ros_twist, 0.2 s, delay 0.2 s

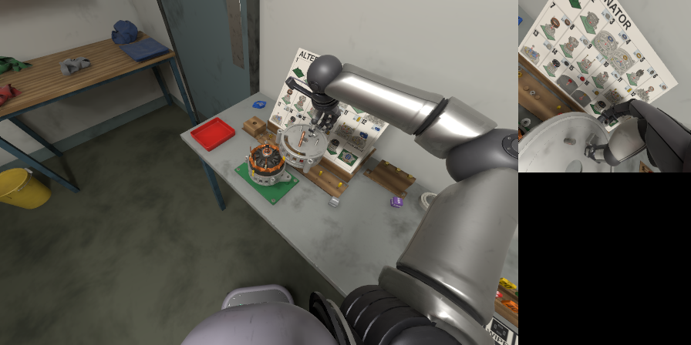R 537 -226 232, -10 17 -98, 49 -85 -20, 43, tips 11 12 105, 21 60 105, 3 75 106, -8 36 47. Base. Head -6 54. Camera 124 -9 619, 58 -6 -81, -10 -100 0

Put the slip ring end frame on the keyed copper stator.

twist: {linear: {x: 0.062, y: 0.146, z: 0.007}, angular: {x: 0.02, y: 0.02, z: 0.20}}
gripper: {position: 0.028}
thumb: {thumb_x: 0.000, thumb_y: 0.000, thumb_z: 0.000}
index: {index_x: 0.000, index_y: 0.000, index_z: 0.000}
middle: {middle_x: 0.000, middle_y: 0.000, middle_z: 0.000}
ring: {ring_x: 0.000, ring_y: 0.000, ring_z: 0.000}
cmd_vel: {linear: {x: 0.000, y: 0.000}, angular: {z: 0.00}}
head: {pan: 0.00, tilt: 0.00}
